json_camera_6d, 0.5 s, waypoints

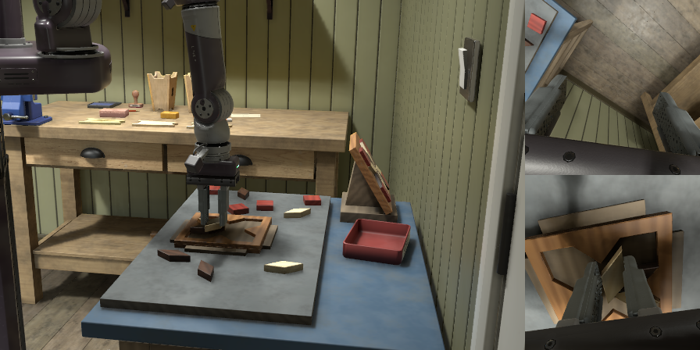R -96 85 1250, -1 96 27, -99 -5 14, 26. L -167 -324 1696, -2 96 27, -32 -26 91, 94. Base. Camera 488, 1 -96 -27
{"right": {"position": [-0.096, 0.085, 1.250], "rotation": [-0.149, 0.262, -0.954, -0.989, -0.047, 0.141], "gripper": 0.026}, "left": {"position": [-0.167, -0.324, 1.696], "rotation": [-0.948, 0.071, -0.310, -0.318, -0.264, 0.911], "gripper": 0.094}, "base": [0.000, 0.000, 0.000]}

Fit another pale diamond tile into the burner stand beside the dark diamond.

{"right": {"position": [-0.096, 0.096, 1.252], "rotation": [-0.151, 0.262, -0.953, -0.989, -0.047, 0.143], "gripper": 0.022}, "left": {"position": [-0.168, -0.324, 1.696], "rotation": [-0.948, 0.073, -0.310, -0.318, -0.259, 0.912], "gripper": 0.094}, "base": [0.000, 0.000, 0.000]}
